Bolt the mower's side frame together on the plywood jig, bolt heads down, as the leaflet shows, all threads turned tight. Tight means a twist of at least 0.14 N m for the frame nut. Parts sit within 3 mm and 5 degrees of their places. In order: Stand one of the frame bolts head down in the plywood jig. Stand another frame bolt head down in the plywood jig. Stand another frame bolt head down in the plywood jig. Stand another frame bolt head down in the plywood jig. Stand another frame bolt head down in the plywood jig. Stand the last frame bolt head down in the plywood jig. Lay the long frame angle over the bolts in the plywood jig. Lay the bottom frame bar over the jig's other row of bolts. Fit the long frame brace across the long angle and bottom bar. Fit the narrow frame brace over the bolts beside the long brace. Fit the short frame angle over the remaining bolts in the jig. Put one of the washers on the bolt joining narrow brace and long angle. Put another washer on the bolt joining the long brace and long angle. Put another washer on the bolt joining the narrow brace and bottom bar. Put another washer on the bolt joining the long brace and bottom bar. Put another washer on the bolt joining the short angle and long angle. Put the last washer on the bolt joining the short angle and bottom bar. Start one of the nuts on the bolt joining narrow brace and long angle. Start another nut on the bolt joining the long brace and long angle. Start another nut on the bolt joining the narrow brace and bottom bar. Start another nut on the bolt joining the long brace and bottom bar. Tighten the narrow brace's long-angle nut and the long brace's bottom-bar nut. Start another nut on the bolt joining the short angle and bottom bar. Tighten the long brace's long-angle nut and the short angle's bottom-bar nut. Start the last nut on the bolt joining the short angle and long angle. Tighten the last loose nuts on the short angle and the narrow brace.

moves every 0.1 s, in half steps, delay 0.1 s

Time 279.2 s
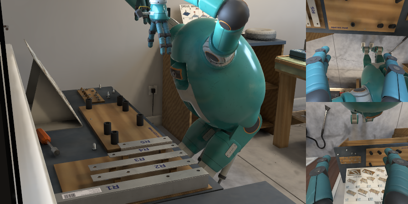C517 R488539671500600500536500407126t500425646i512574647m488574647e462505738 L503554588500600499464501593126t500575645i512426647m488426647e559522546

hold
B500501500
B501505500
B502510501
B503515501
B504519501
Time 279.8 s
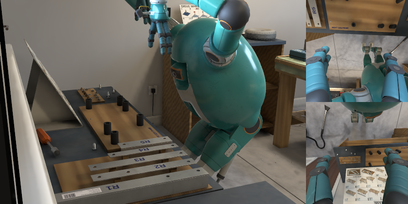C517 R488539670500600500536500407126t500425646i512574647m488574647e462505735 L503554587500600499464501593126t500575645i512426647m488426647e560522544

B505523501
B506527501
B506530501
B506533502
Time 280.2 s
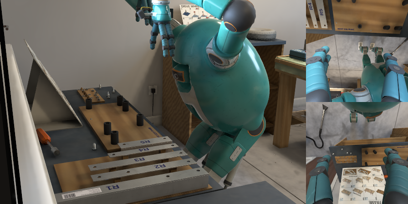C517 R490539659500600500536500407126t500425646i512574647m488574647e464505725 L505554576500600499464501593126t500575645i512426647m488426647e562522534

B507535502
B507536502
B507536502
B508537502
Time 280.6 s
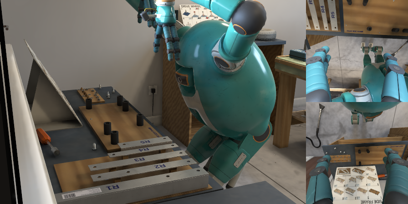C517 R492539643500600500537500407126t500425646i512574647m488574647e466505709 L508554561500600499463501593126t500575645i512426647m488426647e565522519

B508536501
B507534501
B506532502
B506530502
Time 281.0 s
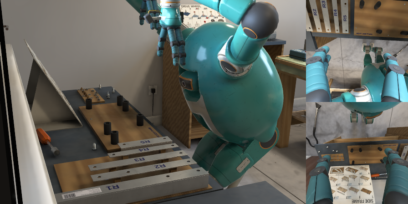C517 R495539627500600500537500407126t500425646i512574647m488574647e468505693 L511554544500600499463501593126t500575645i512426647m488426647e569522503

B505527501
B505523501
B504519501
B503515501
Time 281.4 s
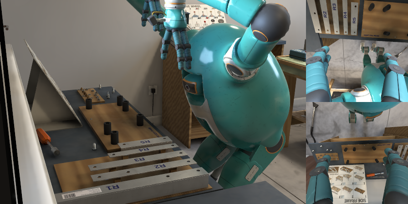C517 R498539614500600500538500407126t500425646i512574647m488574647e470505680 L514554532500600499462501593126t500575645i512426647m488426647e572522491

B502510501
B501505500
hold
hold
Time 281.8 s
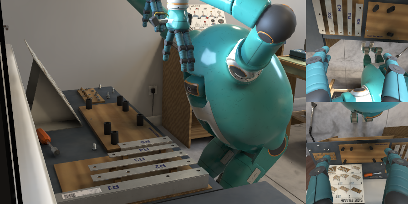C517 R499539609500600500538500407126t500425646i512574647m488574647e471505675 L515554527500600499462501592126t500575645i512426647m488426647e573522486

hold
hold
hold
R481494520500508500500 L473500500500504500500
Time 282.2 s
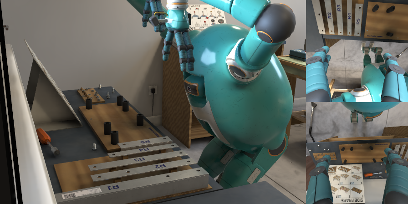C517 R498539610500600500538500407126t500425646i512574647m488574647e471505676 L515554527500600499462501592126t500575645i512426647m488426647e573522486

R461486545500518500500t500504500i500496500m500496500 L439500499500510500500e448494507
R439486568500526500500t500512500i500488500m500488500 L406502500498514501500
R422490583500532500500 L385508500498518501500t500496500i500504500m500504500
R416494591500534500500t500510499i500489499m500489499e509536589 L384530501499522502500t500488500i500512500m500512500
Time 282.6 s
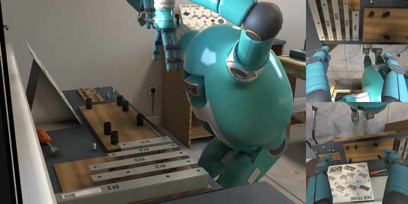C517 R491537618500600500527500404122t500430646i512569647m488569647e471507685 L503555527500600499468501595126t500575645i512426647m488426647e563521488

R417500593500536500500t500507499i500490499m500490499e520532588 L392556501499522502500t500488500i500512500m500512500
R420508590500536500500t500506500i500489500m500489500e531524585 L414582498497520503500t500490500i500511500m500511500
R422520588502534501500t500506500i500488500m500488500e538522579 L430602498497520503500t500493500i500511500m500511500
R428546582502536501500t500506500i500487500m500487500e524540568 L441614499499520502500t500494500i500511500m500511500e461536501
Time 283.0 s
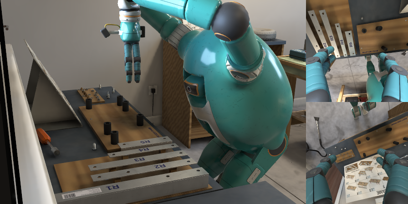C517 R472537638501600499500499400097t500441645i512555646m488555646e475515704 L480566527500600498484502599107t500563646i512439647m488439647e545523492

R434570574501538502500t500507500i500488500m500488500e514556563 L444614500499520504500t500494500i500511500m500511500e459538502
R438584566501538502500t500508500i500488500m500488500 L444612500499520504500t500494500i500511500m500511500e457542504
R443590563501536502500t500509500i500488500m500488500 L443614498499520502500t500493500i500511500m500511500e454548507
R445592560500536500500t500509500i500488500m500488500 L448608499499518502500t500492500i500511500m500511500e451548512
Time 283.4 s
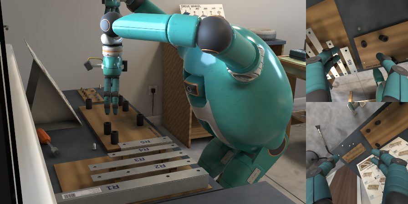C517 R457551655500600500472500404075t500449646i512541647m488541647e480525719 L468591527498600497499503600087t500556646i512451647m488451647e536532492

R445592560500536500500t500509500i500488500m500488500 L452600500499518502500t500491500i500512500m500512500e458546512
R445592560501536502500t500509500i500488500m500488500 L464576498499514502500t500491500i500512500m500512500e468536512
R445592560501534502500t500512500i500488500m500488500 L477548499499508502500t500491500i500512500m500512500
R449588559500534500500t500512500i500495500m500495500 L489522499t500492500i500512500m500512500
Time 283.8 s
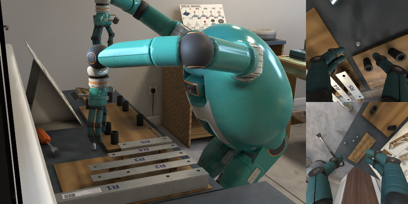C517 R445571669500600500447500415051t500459646i512527647m488527647e485534728 L457613527497600496512504599064t500546646i512465647m488465647e526541495

R451580554501532502500t500512500i500495500m500495500 Lt500489500i500513500m500513500
R464562540501524502500t500512500i500497500m500497500 Lt500488500i500506500m500506500
R478538525501514502500t500502499 Lt500488500i500506500m500506500
R489516512t500509497i500491497m500491497 Lt500487499i500504499m500504499
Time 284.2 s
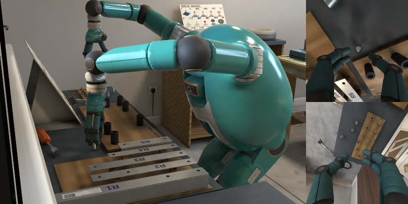C517 R435588680500600500429500429029t500473646i512520647m488520647e488539731 L456616527496600496514505599039t500534646i512478647m488478647e525543496

R497504503500502500500t500505500i500499500m500499500 Lt500497499
Rt500510498i500494498m500494498 Lt500490496i500510497m500510497
Rt500499501i500503501m500503501 Lt500497500i500501500m500501500
Rt500502500i500499500m500499500 Lt500490497i500506498m500506498
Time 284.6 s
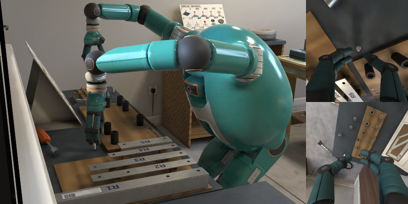C517 R433591682500600500427500432017t500481644i512515646m488515646e488539732 L456616526496600496514505599025t500524645i512483646m488483646e525543496

Rt500498501i500504501m500504501 Lt500501501i500496501m500496501
Rt500500501i500503501m500503501 Lt500498500i500501500m500501500
Lt500493498i500506498m500506498
Lt500501501i500499501m500499501
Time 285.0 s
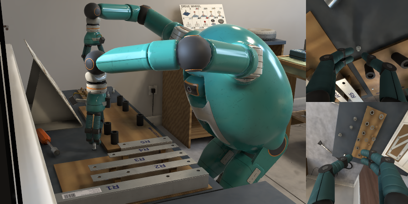C517 R433591681500600500427500432019t500481645i512517646m488517646e488539732 L456616526496600496514505599018t500519644i512484646m488484646e525543496

Lt500496499i500503499m500503499
Lt500504502i500494502m500494502
hold
hold
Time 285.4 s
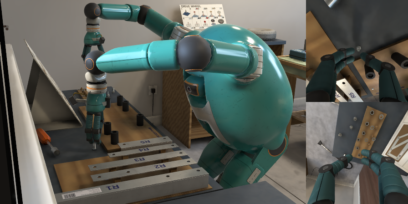C517 R433591681500600500427500432020t500481645i512518647m488518647e488539732 L456616526496600496514505599014t500517644i512485646m488485646e525543496

L499512504
L498522507t500497500i500504500m500504500
L499524504
L499520502t500496500i500505500m500505500
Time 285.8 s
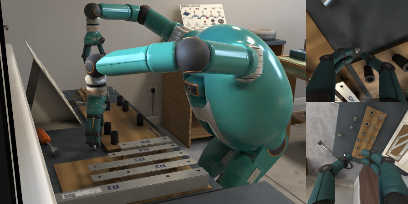C517 R433591681500600500427500432020t500481645i512518647m488518647e488539732 L456619527496600496514504599017t500518645i512484647m488484647e524544496

Lt500496500i500505500m500505500
L500504500i500505500m500505500
Lt500496500i500505500m500505500
Lt500496501i500505500m500505500
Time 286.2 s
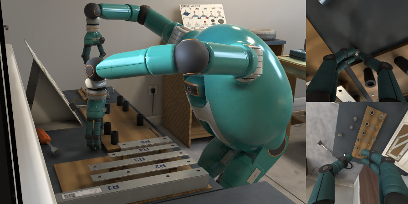C517 R433591681500600500427500432020t500481645i512518647m488518647e488539732 L456621528496600496514505599008t500514645i512489647m488489647e524545496

Li500505500m500505500
Lt500496500i500505500m500505500
Lt500498499i500502499m500501499
Lt500495497i500504497m500502498
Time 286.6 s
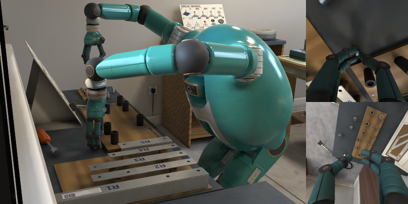C517 R433591681500600500427500432020t500481645i512518647m488518647e488539732 L456621527496600496514504599000t500511646i512492647m488494647e524545496

Lt500496497
Lt500494498i500507498m500503499
L500496500500502500500
L502476501500508500500
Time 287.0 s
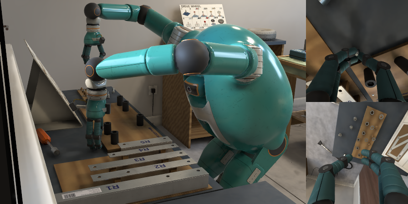C517 R433591681500600500427500432020t500481645i512518647m488518647e488539732 L456621527496600496514504599000t500509645i512492646m488496645e524545496

L507450502500518500500i500507497
L514422504500536500500
L523408506500554500500
L544424514500560500500e539464484
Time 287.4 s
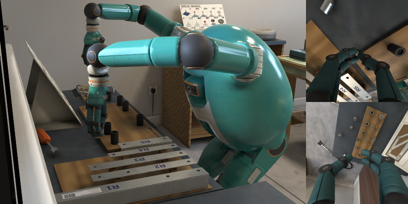C517 R433591681500600500427500432020t500481645i512518647m488518647e488539732 L457611528495600497528504596000t500509645i512492647m488497645e527541495

L562454519500558500500e544470481
L557486517500546500500e538488480
L541512513500532500500
L521516508499518498500
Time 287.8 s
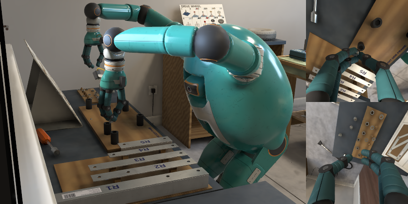C517 R433591681500600500427500432020t500481645i512518647m488518647e488539732 L469600532494600499567505574000t500509645i512492647m488497645e535536491

hold
hold
hold
hold
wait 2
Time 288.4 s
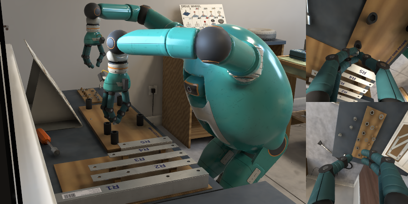C517 R433591681500600500427500432020t500481645i512518647m488518647e488539732 L471601532495600499571505571000t500509645i512492647m488497645e536536490

L499514502501496504500
L499528502500494508500
L498530501500496508500
L499524502499498504500
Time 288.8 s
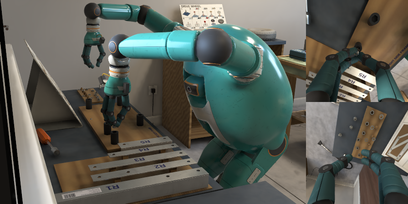C517 R433591681500600500427500432020t500481645i512518647m488518647e488539732 L471605533491600499569507572000t500509645i512492647m488497645e537538489

L501516502
L500512500
L500510500
L500508500
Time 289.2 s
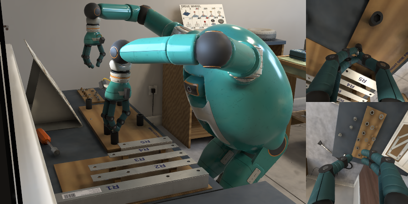C517 R433591681500600500427500432020t500481645i512518647m488518647e488539732 L471608533490599499568508573000t500509645i512492647m488497645e537539489

L500506500
hold
hold
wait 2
Lt500498499i500504499
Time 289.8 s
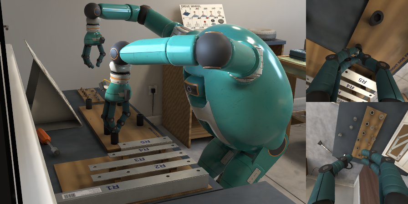C517 R433591681500600500427500432020t500481645i512518647m488518647e488539732 L471609533490599499568508573000t500509645i512492647m488497645e537540489

Lt500501500i500501500
Lt500502500i500499500m500498500
L500502500t500503500i500497499m500497500
Lt500504500i500496499m500495500
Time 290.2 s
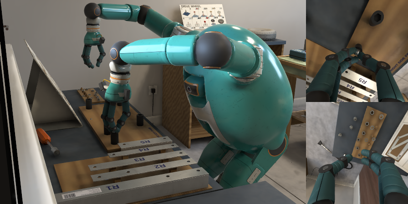C517 R433591681500600500427500432020t500481645i512518647m488518647e488539732 L470609533490599499568508573000t500510645i512491648m488497645e537540489

L502500499t500509501i500492500m500490501
L504486501500494500500t500512501i500491500m500488502
L511470501500486500500t500508501i500494500
L529466500497466497500t500503500m500493501
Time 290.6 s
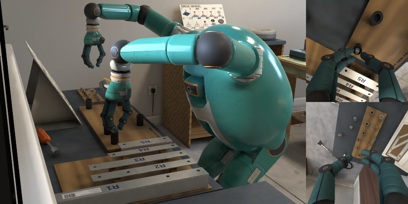C517 R433591681500600500427500432020t500481645i512518647m488518647e488539732 L471608533490599499567508574013t500517646i512484647m488489646e537539489

L548470499494444495500
L560468497494426493500t500499500e526470496
L563466496494416493500e523466501
L555468488493410492500
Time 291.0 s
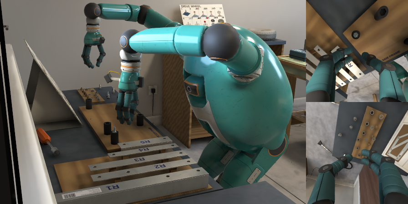C517 R433590681500600500427500432020t500481645i512518647m488518647e488539732 L482600532495600491527509596021t500520646i512482647m488482647e541534488

R500502500 L540472480493410492500
L518480470497410490500
L499486461501410489500e502494501
L478492448503410489500e495498504
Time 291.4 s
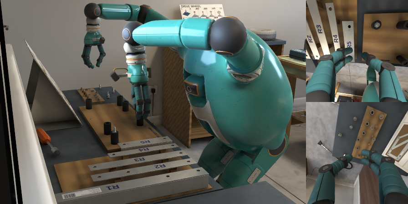C517 R433591681500600500427500432020t500481645i512518647m488518647e488539732 L489594527509599490461513591021t500519646i512482647m488482647e545531488

L462494440505410490500e488504503
L454498436505410490500
L451500433503412491500
L449502432503412489500
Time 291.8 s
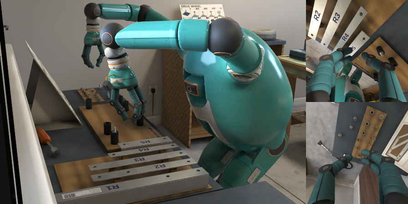C517 R433591681500600500427500432020t500481645i512518647m488518647e488539732 L481593514519598503413516546021t500519646i512482647m488482647e543531489

L448500430505412490500
L449500432507412494500
L450500429508410498500e479512508
L452500429509412502500
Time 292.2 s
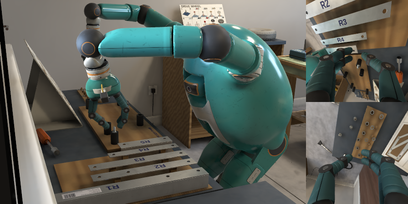C517 R433591681500600500427500432020t500481645i512518647m488518647e488539732 L470594499518596521404522482021t500519646i512482647m488482647e536535491

L452498431507412502500
L452500431509410502500
L453502433509410503500
L452506435509410503500
